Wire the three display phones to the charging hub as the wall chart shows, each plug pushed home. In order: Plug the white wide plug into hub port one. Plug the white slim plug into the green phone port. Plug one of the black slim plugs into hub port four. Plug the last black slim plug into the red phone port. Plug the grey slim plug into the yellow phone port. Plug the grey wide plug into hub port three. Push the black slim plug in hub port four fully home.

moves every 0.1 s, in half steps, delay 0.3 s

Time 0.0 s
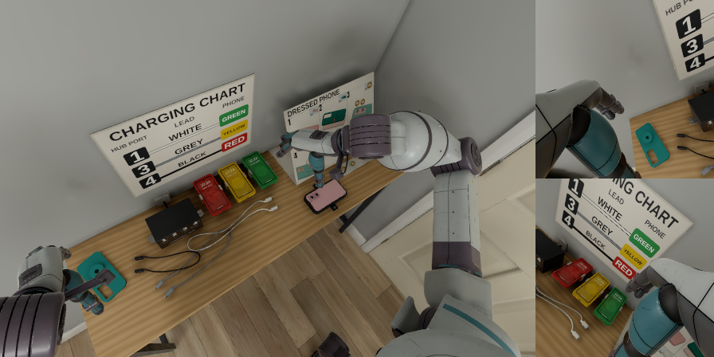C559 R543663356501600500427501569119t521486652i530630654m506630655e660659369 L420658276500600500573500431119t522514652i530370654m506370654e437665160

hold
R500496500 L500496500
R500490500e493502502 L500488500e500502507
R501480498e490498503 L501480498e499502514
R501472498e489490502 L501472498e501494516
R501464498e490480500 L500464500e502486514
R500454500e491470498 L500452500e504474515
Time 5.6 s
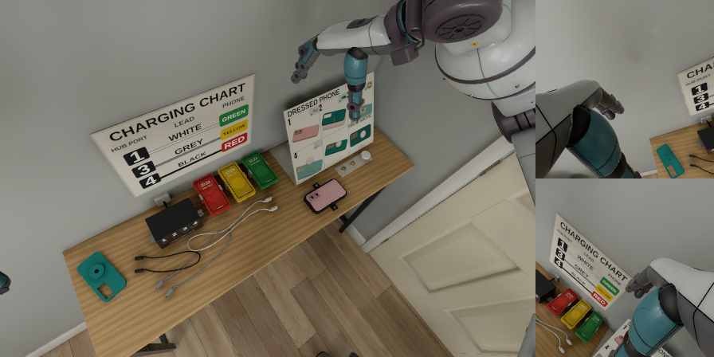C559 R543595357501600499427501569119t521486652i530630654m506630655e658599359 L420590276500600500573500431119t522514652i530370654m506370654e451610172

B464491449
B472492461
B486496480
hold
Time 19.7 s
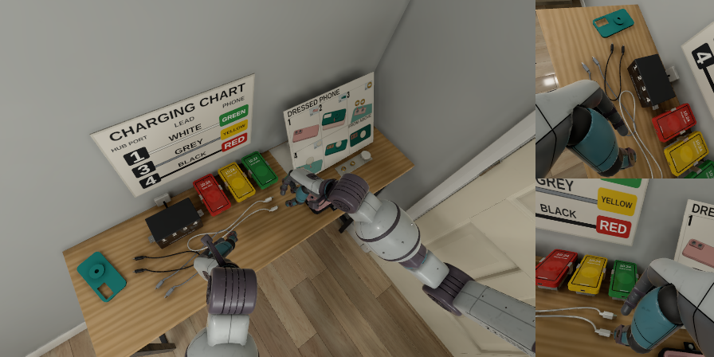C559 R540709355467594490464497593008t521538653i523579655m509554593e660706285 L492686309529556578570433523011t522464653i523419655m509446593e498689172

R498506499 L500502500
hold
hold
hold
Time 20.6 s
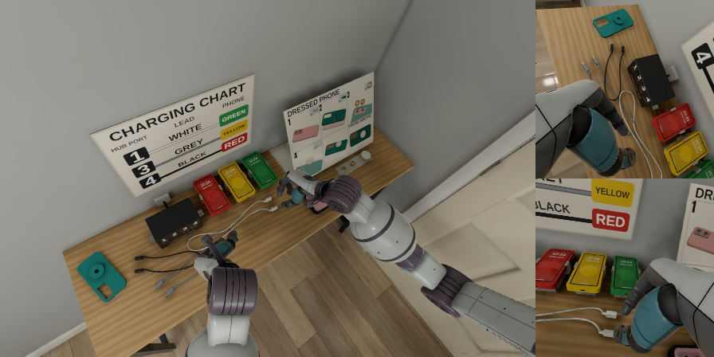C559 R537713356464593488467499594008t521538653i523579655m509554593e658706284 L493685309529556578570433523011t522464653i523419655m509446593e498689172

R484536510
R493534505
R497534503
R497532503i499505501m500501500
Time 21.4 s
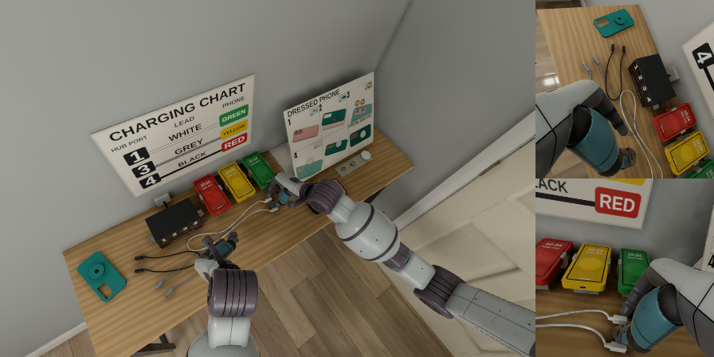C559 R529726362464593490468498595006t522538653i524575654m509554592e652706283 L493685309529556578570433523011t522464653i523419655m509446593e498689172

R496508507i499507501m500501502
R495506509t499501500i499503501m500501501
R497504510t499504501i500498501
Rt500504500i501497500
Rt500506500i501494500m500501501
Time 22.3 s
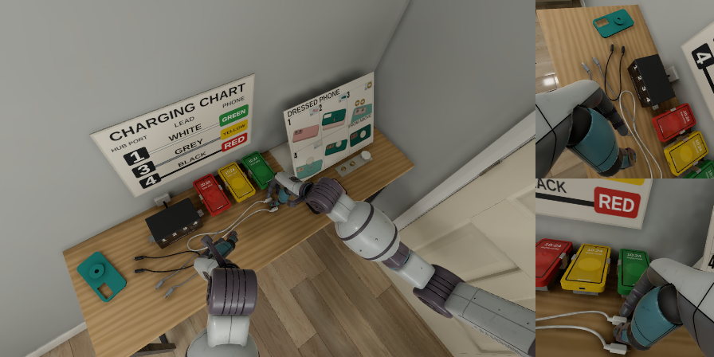C559 R529726362464593490468498595001t522541653i524573655m509553591e651706283 L492685309529556578570433523011t522464653i523419655m509446593e498689172

Rt500506498i501493497m500501498
Ri501492497m500500496
Rt501507498m500500496
Rm500500496
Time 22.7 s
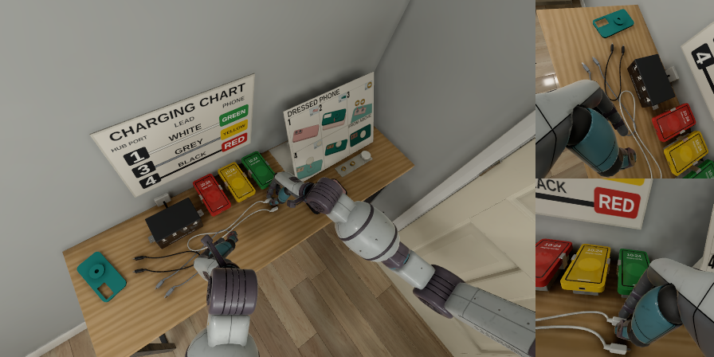C559 R529726362464593490468498595000t522545654i524571656m509553591e651706283 L492685309529556578570433523011t522464653i523419655m509446593e498689172

Rm500500496
hold
R500504500t500507498m500500496
R500500500
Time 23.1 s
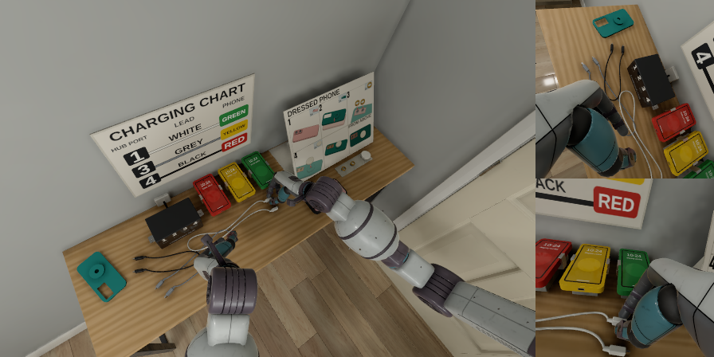C559 R529726363464593489468498595000t522544653i524569655m509553586e651706284 L492686310529556578570433523011t522464653i523419655m509446593e498689172

R500482500500498500500 L505502504500500497500
R500458500500494503500t500506498i501494498m500502499 L511502509499500494500
R502434501501484506500t501505499i501495499 L515500510501500493500
R502424501499476507500t501503499i501497499m500502501e517474545 L515502507502500491500
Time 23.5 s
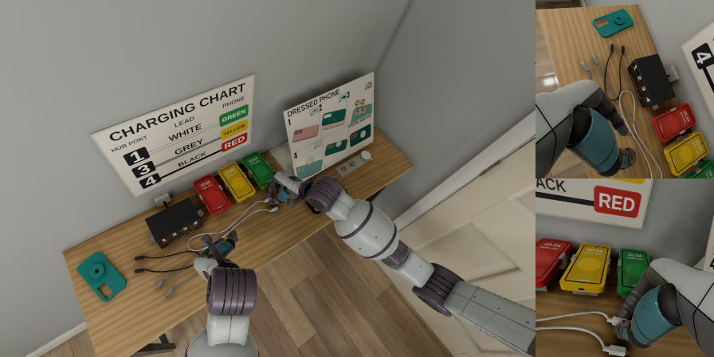C559 R529726363465593489467499595000t522545653i524569655m509553581e651705284 L492686309529556578570433523011t522464653i523419655m509446593e498689172

R498428499501468508500m500500503 L515502507502500491500
R492442494500464510500t500504499i500495499m500500503 L514502509501500493500
R487462487501462511500t500505499 L512502510501500493500
R483478483501464514500t501506498i501494498 L512502510502500494500
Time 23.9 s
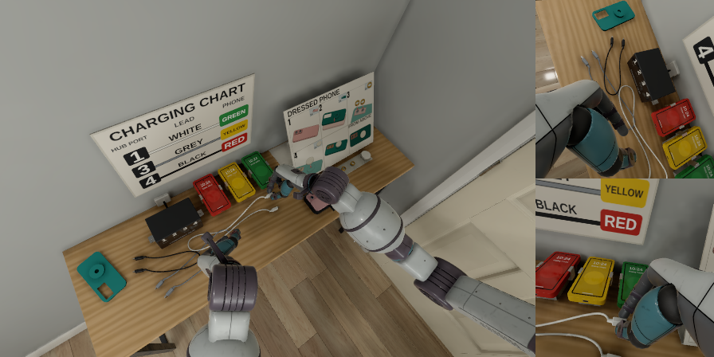C559 R529714363463592486458497591000t522544653i525570655m509555580e653702290 L495686311531554578567429522011t522464653i523419655m509446593e499690174

R481488479501464514500t501507498i501493497m500500499 L514502509502500494500
R481488479503464515500m500501497 L514502509501500493500
R483488480504464517500 L514500509502500491500e504502508
R483492480503466518500i501493498m500501497 L514502509502500491500e503502505
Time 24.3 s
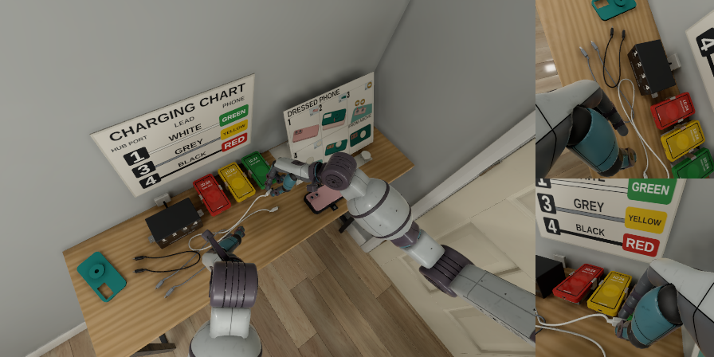C559 R526705360461589477437492577000t521544653i524569655m509555583e656698296 L498686313534552578563426522011t522464653i523419655m509446593e501692176

R483492480503466518500 L514502509501500493500
R481488479505466519500 L514502509501500493500
R481490479506468521500 L514504509501500493500
R481492479505470522500 L514504509501500493500
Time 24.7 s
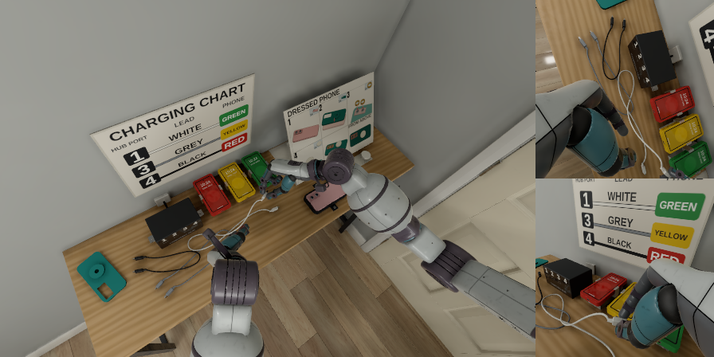C559 R522703355458586470421482558000t522545653i524569655m509556580e657696299 L501686315537549579559422521011t522464653i523419655m509446593e503693177

R481490479507470524500 L512506510501500493500
R481490479507470524500 L511510512501500493500
R483492480507470524500 L507520514
R481492479507472524500 L506526515501500496500
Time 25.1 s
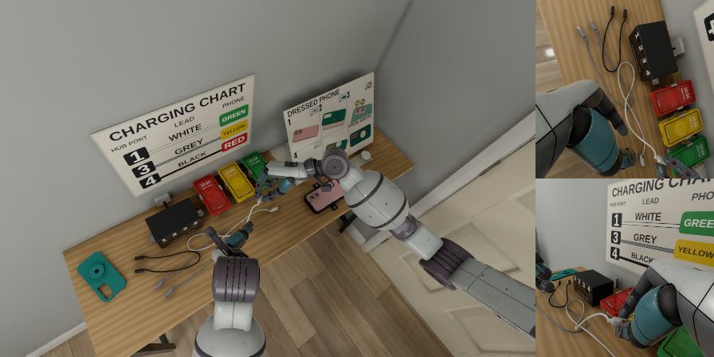C559 R519700351455582465413470540000t522545653i524569655m509556579e655695300 L504687317539547579555419521011t522464653i523419655m509446593e505694179

R483492480507474524500 L502536517
R484492482508476522500 L499538517
R489494488504486514500 L498524512
L500508503
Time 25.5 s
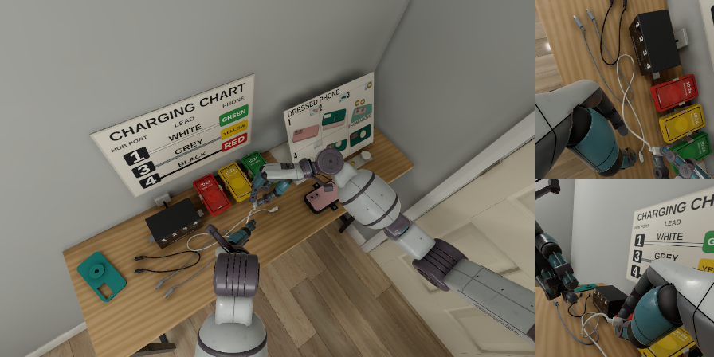C559 R514698346449575458414451516000t522545653i524569655m509556579e649695299 L506690320541545580551417520011t522464653i523419655m509446593e507696181

Ri501494498
Rt501504499i501497499m500499501
Rt501503499m500499503
R500502500m500499504
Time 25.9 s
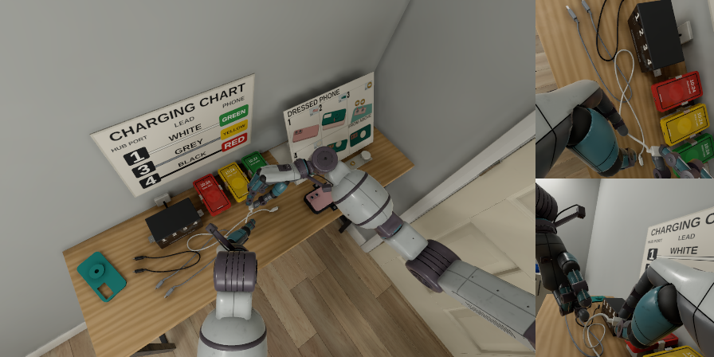C559 R511696344446571455419442505000t522545653i524569655m509556579e644694298 L506695322542544580551416520011t522464653i523419655m509446593e509697181

Ri500496499m500499504
R501504498500498500500
hold
R500502500500500500500
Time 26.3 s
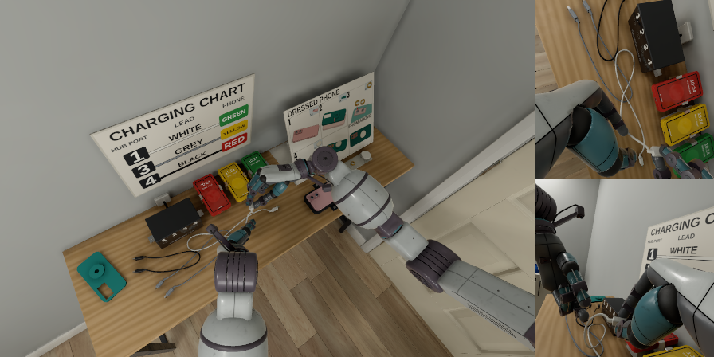C559 R512696344446571455419442506000t522544653i525570655m509555582e644694298 L506695322541544580551416520011t522464653i523419655m509446593e509697181

hold
hold
L496498527498502499500
L492496553
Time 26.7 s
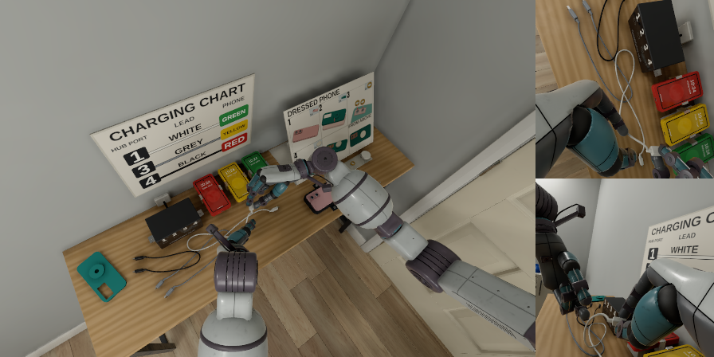C559 R512697343446571454419442505000t522544653i524570655m509554584e644694298 L506695322541544580551416520011t522464653i523419655m509446593e509697181

L496498561500502497500e498482556
L504506552500502497500
L511508540
L515510528500500500500
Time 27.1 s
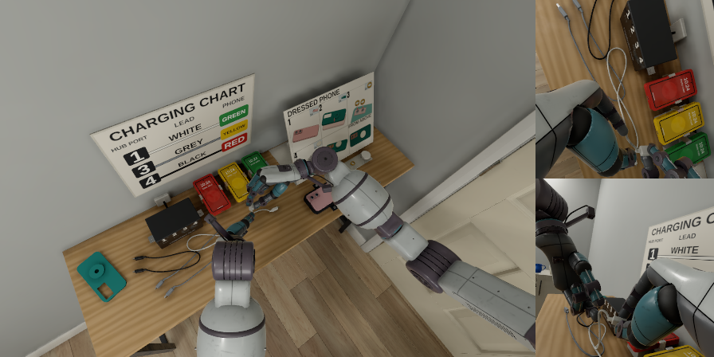C559 R512697343446571455419442505000t522544653i524570655m509554584e644694298 L505695329543544579550416520012t522464653i523419655m509446593e509696187

R501498498 L511508515
hold
hold
hold
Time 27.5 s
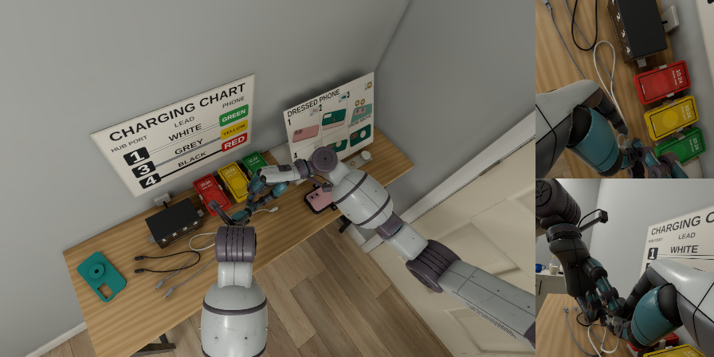C559 R512697343446571454419442505000t522544653i524570655m509554584e644694298 L507697337544544578549415520012t522464653i523419655m509446593e510694195

L503504503
L507506504503500500500t500498500i500503500
Lt500495500i501506500
hold
L500500500t500496500i501506500
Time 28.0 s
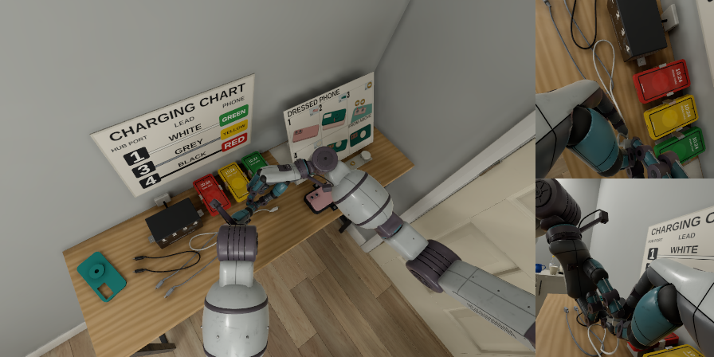C559 R512697344446571454419442505000t522544653i524570655m509554584e644694298 L508697337544544578550415520012t522464653i523419655m509446593e511694195

Lt500501500i501506500
Li501507500
Li501508500
Li501509499
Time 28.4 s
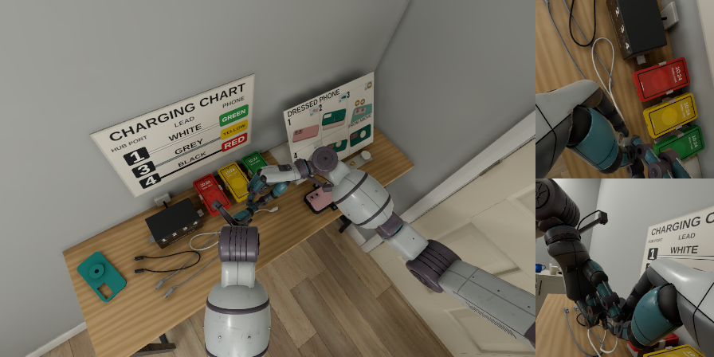C559 R512697344446571454419442505000t522544653i524570655m509554584e644694298 L508697338544543579549415519006t522461653i524423655m509446593e511695195

Lt500498500
Lt500493499i501509497m500500499
Lt501489498i502512496m500500496
Lt501484496i503516494
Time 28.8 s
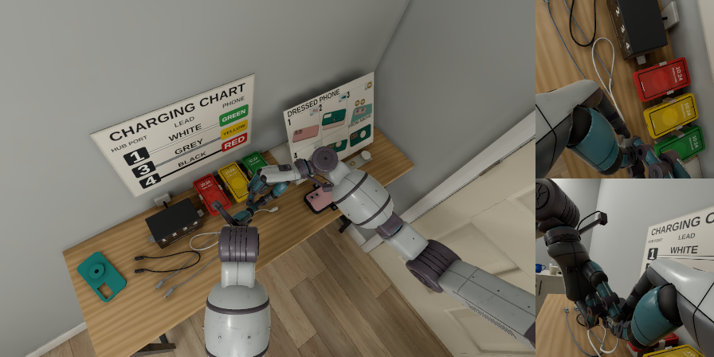C559 R512697344446571454419442505000t522544653i524570655m509554584e644694298 L508698337544543579549415519006t522464654i524428657m509446593e511695195

Lm500500496
Li502515495m500500496
Lm500500496
Lm500500496
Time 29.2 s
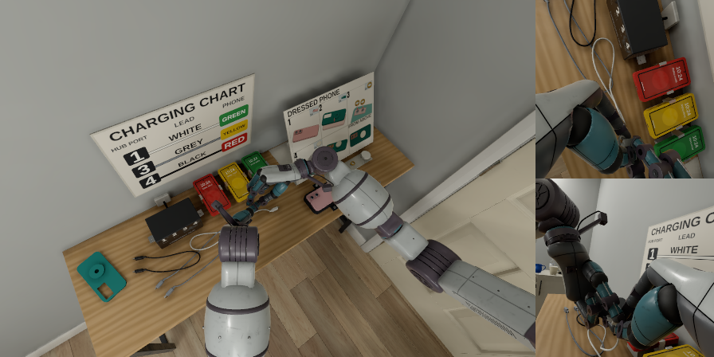C559 R512697344446571454419442505000t522544653i524570655m509554584e644694298 L508698337544543579549415519004t522462654i525430656m509446590e511695195

Lm500500496
hold
Lt501490497i502509496m500500501
Lt500496499i500499499m500500507
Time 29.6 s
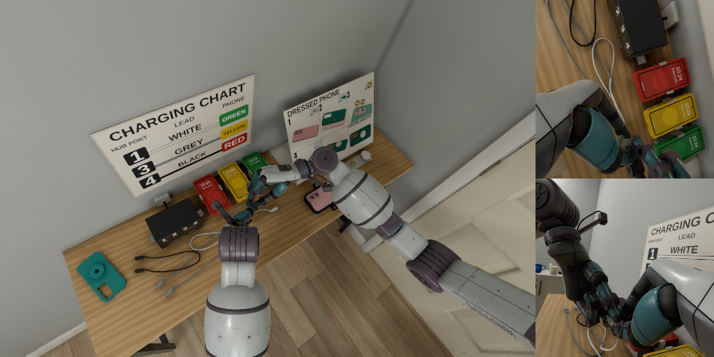C559 R512697344446571454419442505000t522544653i524570655m509554584e644694298 L508698337544543579549415519004t522462654i524430656m509445585e512695195

Lt500500499i499492499m500501509
Lt500501500i499492500m500500507
Li499493499
Lm500499502
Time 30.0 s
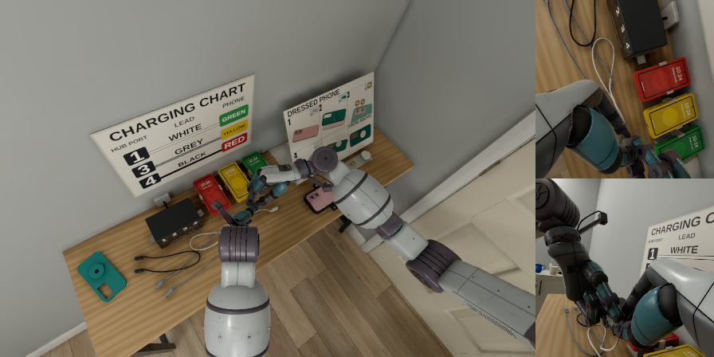C559 R512697343446571454419442505000t522544653i524570655m509554584e644694298 L508698337544543579549415519004t522462653i525429655m509446585e512695195

Li500499500m500500501
Li500501501
L498498499
L497494497t500498500i500501500
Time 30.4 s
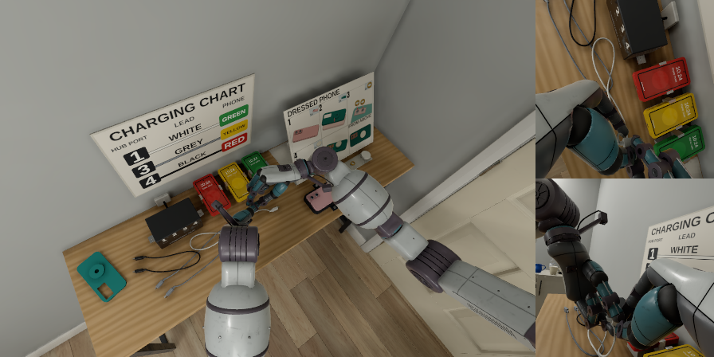C559 R512697343446571454419442505000t522544653i524570655m509554584e644694298 L508698338544543579549415519010t521463653i523420654m509446592e512695195

Lt500495500i500504500
Lt500495500i501507500
Lt500498500
Lt500500499i501508499
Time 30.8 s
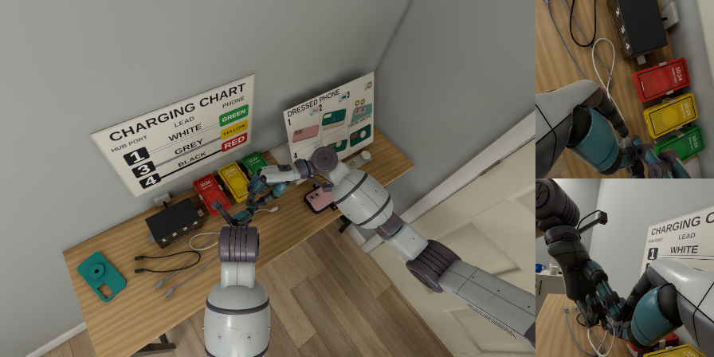C559 R512697343446571454419442505000t522544653i524570655m509554584e644694298 L508697337544543579549415519009t521463653i523421655m509446593e511695195

Li501509499
hold
Lt500495499i501505498
Lt500490498i501509496m500500497
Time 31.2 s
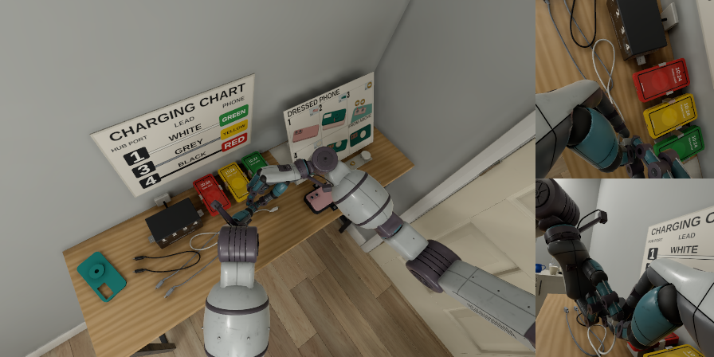C559 R512697343446571454419442505000t522544653i524570655m509554584e644694298 L508697337544543579549415519005t521461654i524425656m509446593e511695195

Lt501486497i502513495m500501496
Lt501485497i502514496m500500496
Lm500500496
Lm500500496
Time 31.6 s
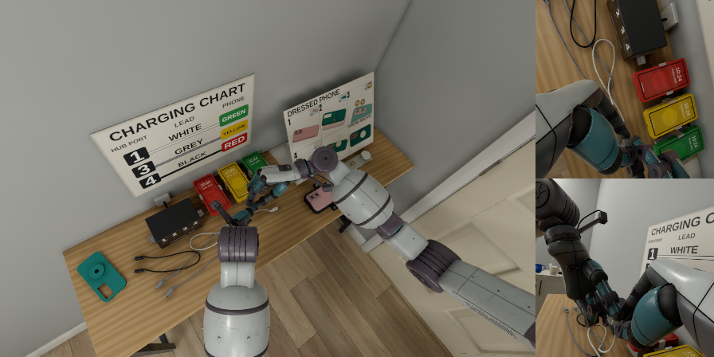C559 R512697344446571454419442505000t522544653i524570655m509554584e644694298 L508697337544543579549415519005t521462653i524428656m509446593e511695195

Lt501486496i502515495m500500496
Lm500500496
Rt500503499i500497499m500500501 Lm500500496
Rt500501500i500499500 Lm500500496
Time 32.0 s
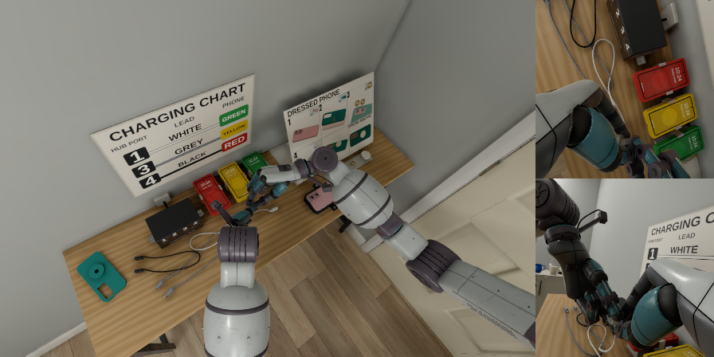C559 R512697344446571454419442505000t522544653i524570655m509554584e644694298 L508697337544543579549415519002t521460654i524428656m509446587e511695195

Rt500499500i500501500m500500499
Rm500500499 Lm500499498
Rt500499500i500501500
Rt500499500i500501500
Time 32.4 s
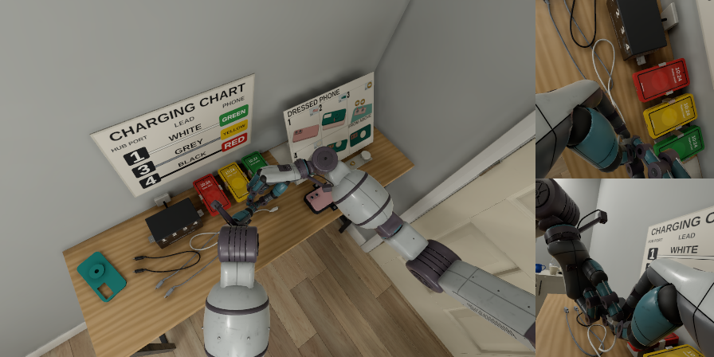C559 R512697344446571454419442505000t522544653i524570655m509554585e644694298 L508697337544543579549415519002t521460654i524428656m509446581e511695195

Rt500497500i499503500
Rt500494500i499507500m500500503
Rt500495500
Rt500498500
Rm499500503
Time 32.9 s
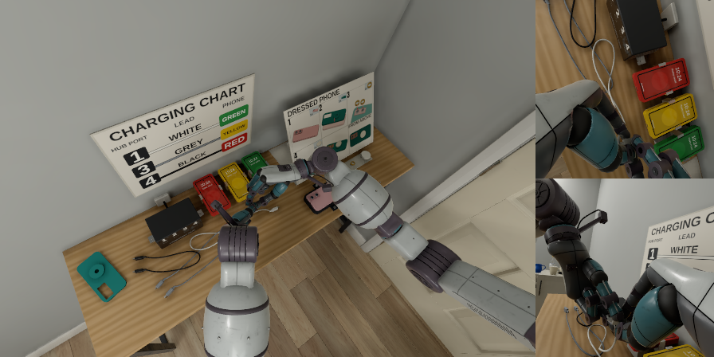C559 R512697343446571454419442505001t521542653i524572655m509554584e644694298 L508697337544543579549415519003t521460654i524428656m509445580e511695195

hold
R502498501m500500503
R514482511m500500503
R526468522 L497500497500500503500
R532466524498504496500m500500503 L483498486501502514500
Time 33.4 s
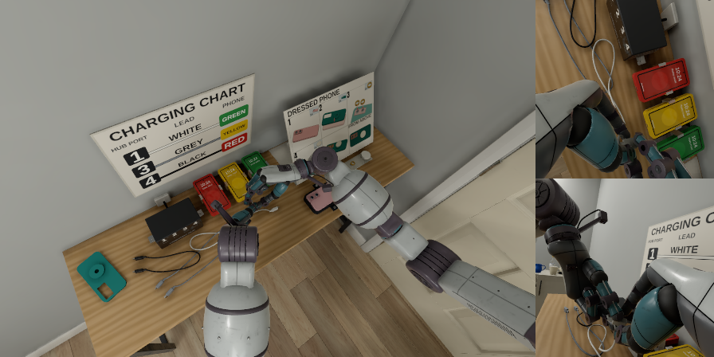C559 R512697343446571454419442505008t521538653i523578655m509554588e644694298 L508697337544543579549415519003t521460654i524428656m509445580e511695195

R530478517498510490500 L468500473502506525500
R526492509494516485500 L457500464502508533500
R524504502494518482500 L454498462502508535500e463484451
R526512500494522479500 L454498462499506536500
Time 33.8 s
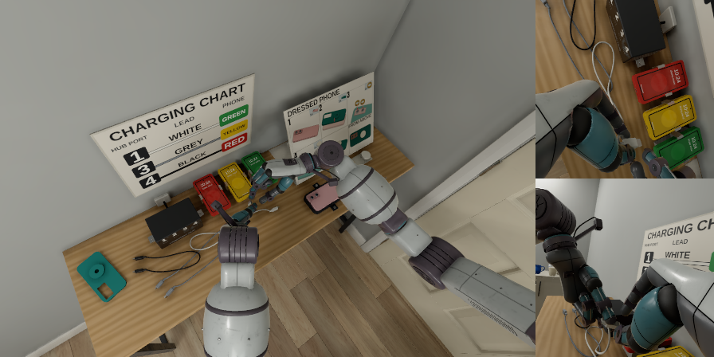C559 R516692347447571455418443506008t521538653i523578655m509554592e647693301 L507697336542544579553417518003t521460654i524428656m509445580e510695193

R526514500492526478500 L455500463499506536500
R525516498492528478500 L454498465498508534500
R525520498494530479500 L455500463496508536500
R524518496492530481500 L455498463496506536500e470478457
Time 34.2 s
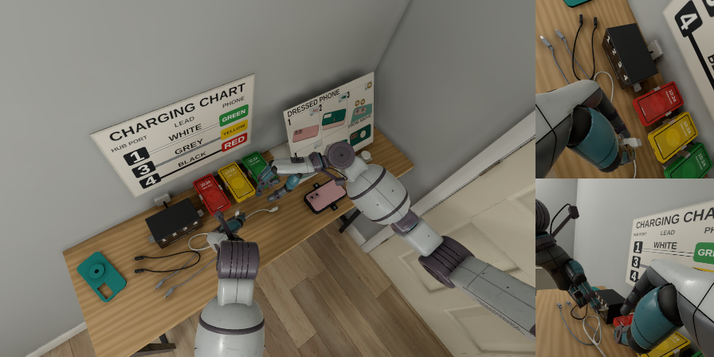C559 R522692348451576459413454520008t521538653i523578655m509554593e656694302 L497697328534554577573433514003t521460654i524428656m509445580e503692184

R524520496492530481500 L457500464495504535500e471478460
R524518496494530482500 L462498471494504529500
R524520496494530482500 L474500478495502522500
R525520498494532482500 L486500489498500512500
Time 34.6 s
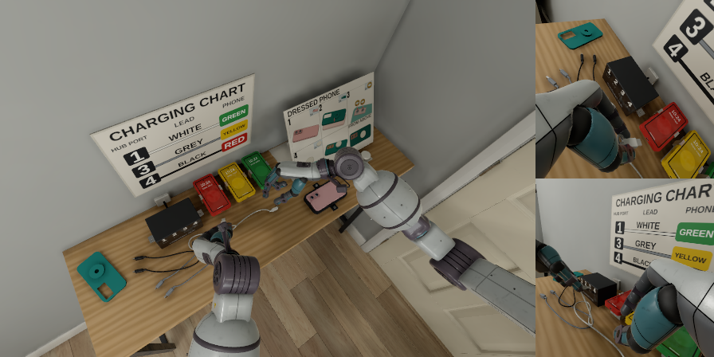C559 R527696348454581464414470541008t521538653i523578655m509554593e665695300 L487697321523563574588455511003t521460654i524428656m509445580e497688174

R525518498496532483500 L495502496499500504500
R524520496497532485500
R524522496499534486500 L500500500
R524526496497534487500
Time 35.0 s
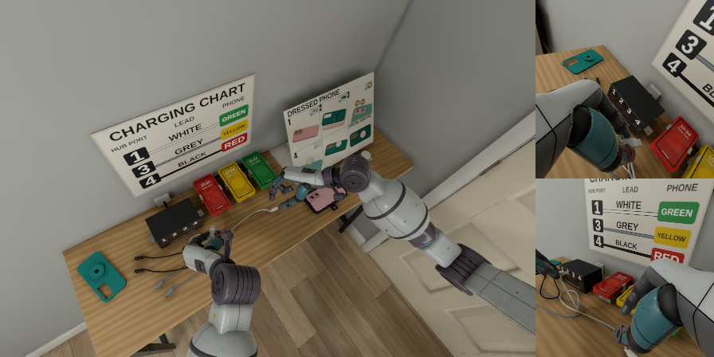C559 R532700347457585469421482558008t521538653i523578655m509554593e670698297 L481697316514568572595470511003t521460654i524428656m509445580e493685169

R524526496497534487500
R524530496497534487500
R525534495499534486500
R524538494500534487500
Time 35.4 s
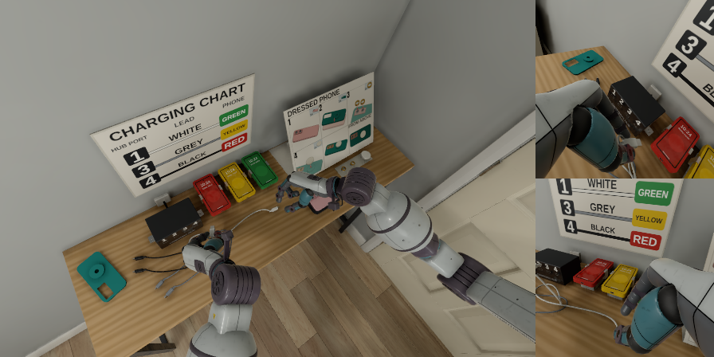C559 R538705347460589477438492578008t521538653i523578655m509554593e671702291 L480697316514569572595470511002t521459654i524428656m509445580e493685169

R521538494499532489500
R514526496499520492500
hold
hold
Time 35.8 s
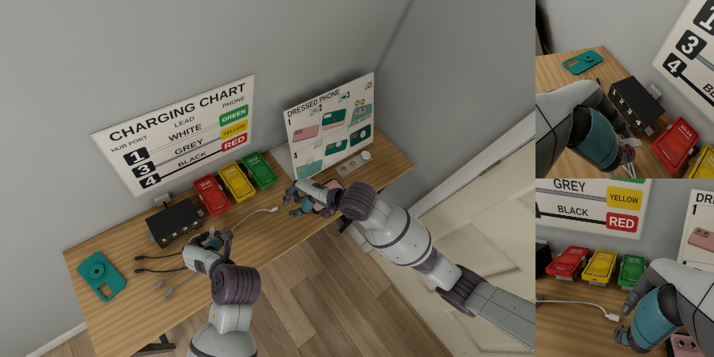C559 R543712347462592486460497591008t521538653i523578655m509554593e670707283 L480697316514569572595470511002t521459654i524428656m509445580e493685169

hold
hold
hold
hold
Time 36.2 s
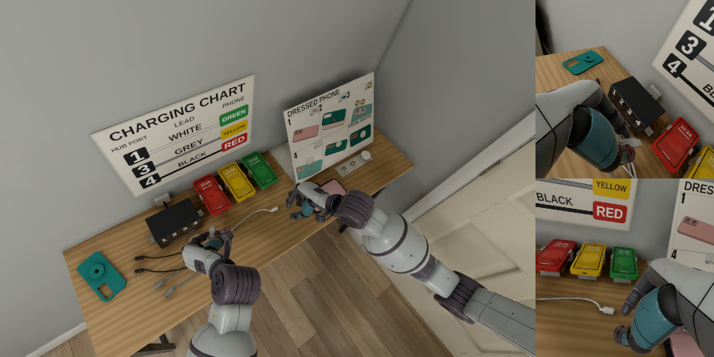C559 R545715346464593489468499595008t521538653i523578655m509554593e669709280 L480697316514568572595470511003t521460654i524428656m509445580e493685169

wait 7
Lm500499499
hold
hold
hold
hold
hold
hold
R479512513
R458526525
R450530529
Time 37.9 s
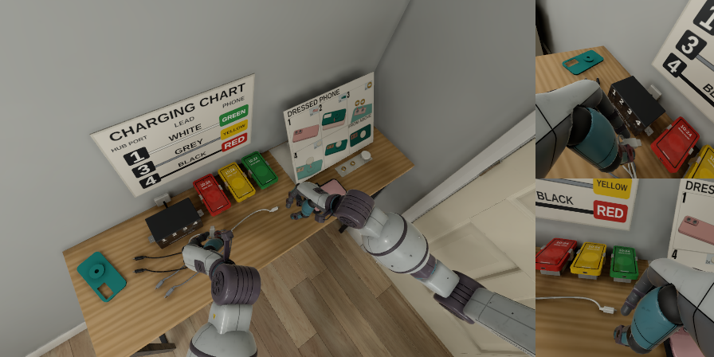C559 R545715346465593489468499595008t521538653i523578655m509554593e669709280 L480697316514569572595470511003t521460654i524428656m509444579e493685169

R457530527
R471530520
R484528510502500501500
R493528502
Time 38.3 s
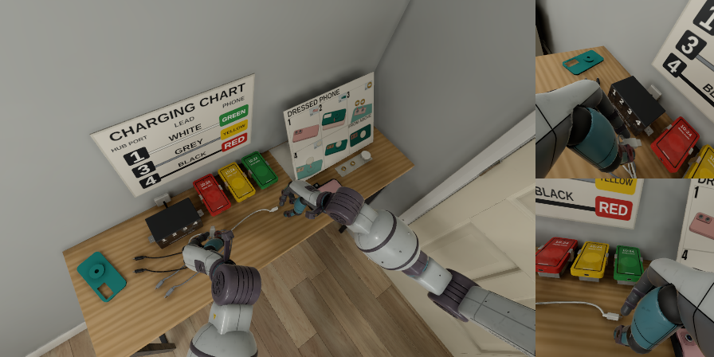C559 R539719350465593488468500595008t521538653i523578655m509554593e663708281 L480697316513569572595470511003t521460654i524428656m509444579e493685169

R497528500
R500518500
R500514500t499499500
hold
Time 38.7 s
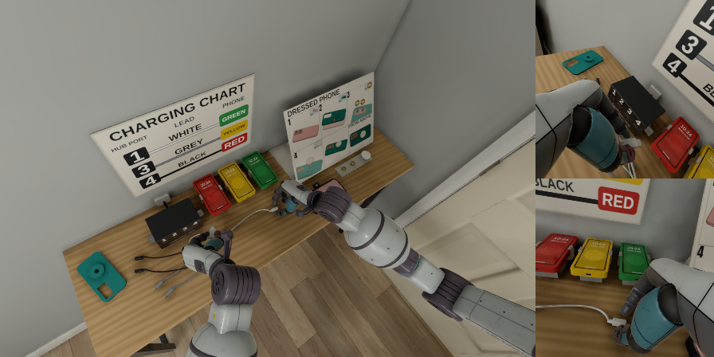C559 R534725353465593488467499595008t521538653i523578655m509554593e660708281 L480697316513569572595470511003t521460654i524428656m509444579e493685169

Rt498498501
Ri500501500
Rt498498501
hold
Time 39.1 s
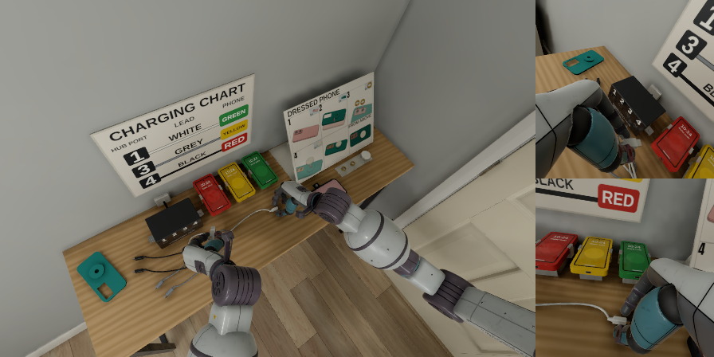C559 R535726353464593489467499595007t523538653i523578655m509554593e660708281 L481697315514569572595470511003t521460654i524428656m509444579e493685169

hold
R499512502t497497501
R499510502t498500501i500497500
R499508502t499504500i501494500
Rt499506500i501493500
Rt499507500i501493500
Rt499507499i501493499
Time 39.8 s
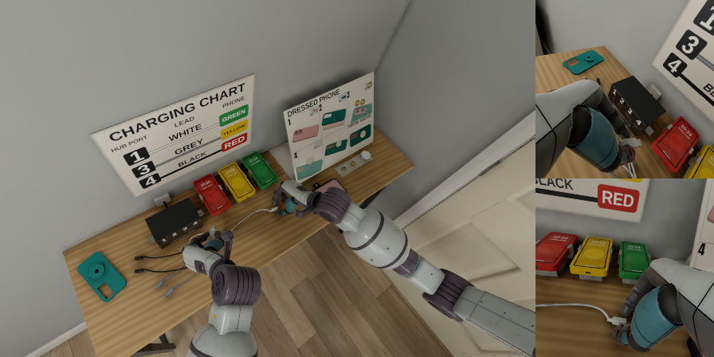C559 R534726353464593488467499595007t522538654i523578655m509554593e660708281 L480697315514569572595470511003t521460654i524428656m509444579e493685169

Rt499508499i501493500
Rt499508499
R500510503t499506498i500497498m500500499
Rt499509497i501494497m500500497
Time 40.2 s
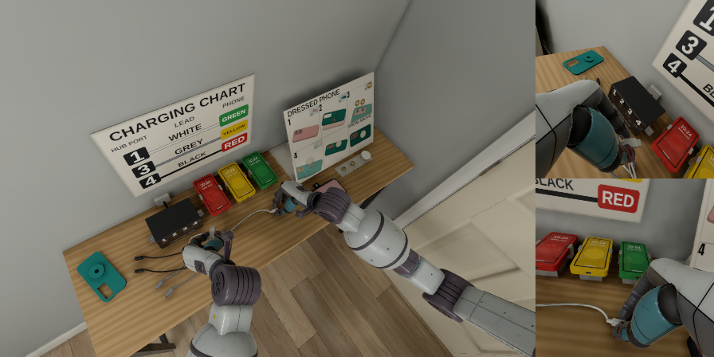C559 R534726353464593488467499595000t523542654i525569655m509554593e660708281 L480697315513568572595470511003t521460654i524428656m509444579e493685169

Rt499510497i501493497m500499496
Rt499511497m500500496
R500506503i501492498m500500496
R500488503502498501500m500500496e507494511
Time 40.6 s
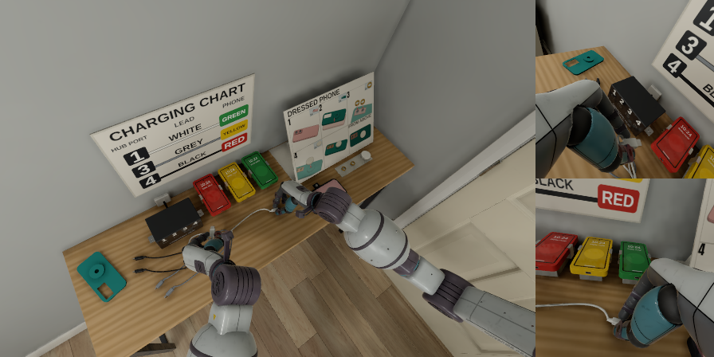C559 R534726353464593488467499595000t523543654i525568655m509554592e660708281 L480697315513568572595470511003t521460654i524428656m509444579e493685169

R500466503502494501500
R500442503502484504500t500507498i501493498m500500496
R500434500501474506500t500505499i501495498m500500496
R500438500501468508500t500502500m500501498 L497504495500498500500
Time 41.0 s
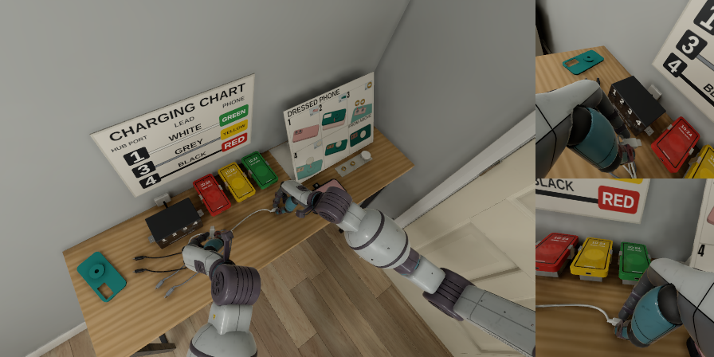C559 R535725353464593488467499594000t522544654i524569656m509554587e660708282 L480697315514569572595470511003t521460654i524428656m509444579e493685169

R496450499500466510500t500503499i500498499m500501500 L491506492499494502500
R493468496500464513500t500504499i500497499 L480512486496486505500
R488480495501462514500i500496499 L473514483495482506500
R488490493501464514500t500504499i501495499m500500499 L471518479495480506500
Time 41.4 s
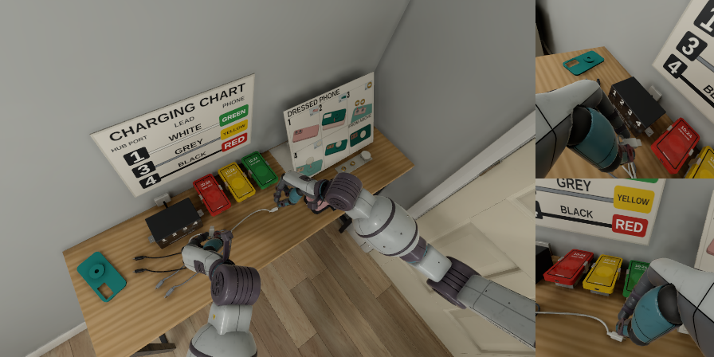C559 R534711353463591483450496586000t522548653i525566654m509554582e663703289 L480697315513568572595470512003t521460654i524428656m509444579e493685169

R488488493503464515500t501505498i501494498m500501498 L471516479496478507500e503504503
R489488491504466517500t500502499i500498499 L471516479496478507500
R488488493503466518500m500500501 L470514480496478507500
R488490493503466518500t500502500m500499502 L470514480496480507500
